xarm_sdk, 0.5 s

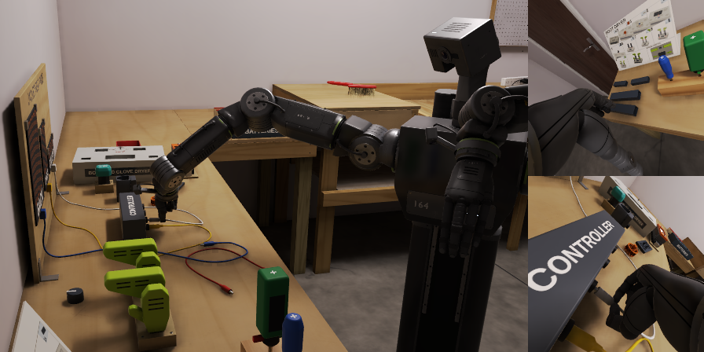R 216 -753 32, 0 -1 -100, -77 -64 1, 0, tips 13 31 90, 16 45 92, 6 38 53, -8 35 47, -18 35 43. L 542 52 303, 0 0 -100, -100 0 0, 81, tips 13 10 103, 18 -89 104, 3 -90 105, -11 -90 102, -24 -88 86. Base. Camera 1342 124 628, -85 -42 -31, -45 89 3
right.set_servo_cartesian([216.4, -753.2, 31.9, 179.7, -0.3, -50.2])
right.set_gripper_position(0)
right.move_thumb(13.2, 31.3, 90.5)
right.move_index(15.7, 44.6, 92.4)
right.move_middle(5.7, 37.8, 53.0)
right.move_ring(-8.1, 35.3, 47.4)
right.move_little(-18.4, 34.7, 42.8)
left.set_servo_cartesian([541.6, 52.0, 302.8, 179.9, 0.1, -89.9])
left.set_gripper_position(850)
left.move_thumb(12.6, 10.3, 103.3)
left.move_index(17.7, -89.1, 104.2)
left.move_middle(3.3, -89.6, 105.2)
left.move_ring(-10.5, -90.1, 102.1)
left.move_little(-23.6, -87.9, 85.7)
base.move(0.0, 0.0, 0.0)

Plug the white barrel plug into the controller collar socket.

right.set_servo_cartesian([227.5, -764.1, 33.2, 179.7, -0.3, -50.1])
right.set_gripper_position(6)
right.move_thumb(16.7, 46.1, 82.2)
right.move_index(18.7, 30.6, 82.4)
right.move_middle(5.7, 37.3, 53.7)
right.move_ring(-8.8, 35.9, 46.5)
right.move_little(-18.6, 34.7, 42.4)
left.set_servo_cartesian([540.9, 53.0, 303.0, 179.9, 0.1, -89.9])
base.move(-0.1, 0.1, 0.0)
